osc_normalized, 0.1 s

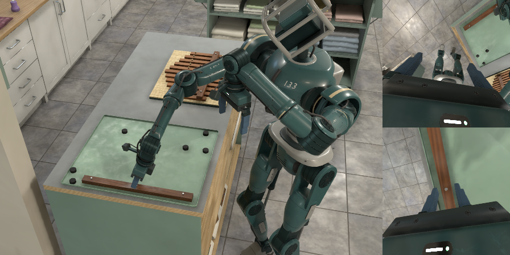R 642 -153 53, 26 -23 -94, -68 -74 0, 40. L 398 123 445, 0 0 -100, 0 -100 0, 110. Base. Camera 1030 1013 1297, -37 -68 -63, -87 49 -1

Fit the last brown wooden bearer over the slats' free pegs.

[0.004, -0.002, -0.044, 0.000, 0.000, 0.000, 0.28, 0.000, 0.000, 0.000, 0.000, 0.000, 0.000, -1.00, 0.000, 0.000, 0.000]
